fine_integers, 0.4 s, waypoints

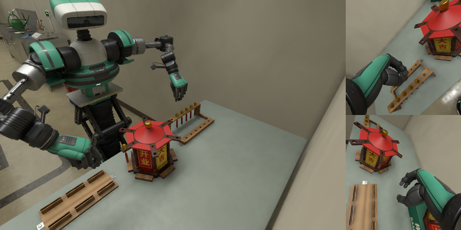R 543 -322 237, -1 2 -100, 56 83 1, 28, tips 15 25 124, 24 68 125, 6 68 125, -10 40 66, -21 40 60. L 435 234 214, 0 0 -100, -97 26 0, 0, tips 15 -42 124, 23 -53 125, 6 -53 125, -10 -40 64, -21 -39 58. Base. Camera 1020 -428 689, -57 61 -55, 74 68 -1
54266,-32186,23723,-9181,-29871,-223,2824,1508,2501,12419,2411,6800,12513,599,6849,12518,-999,3992,6597,-2112,3951,5957,43547,23368,21396,19169,-24887,23,0,1505,-4210,12389,2321,-5343,12530,590,-5300,12497,-956,-4027,6370,-2076,-3926,5765,0,0,0

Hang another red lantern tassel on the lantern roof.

54248,-32178,23740,-9182,-29872,-220,2833,1518,2509,12419,2414,6805,12511,596,6806,12521,-1007,4025,6560,-2085,3953,5970,43407,24029,10653,19176,-24886,21,3078,1503,-2374,12402,2335,-6955,12525,591,-6961,12500,-956,-4028,6620,-2104,-3925,5972,-12,2,0
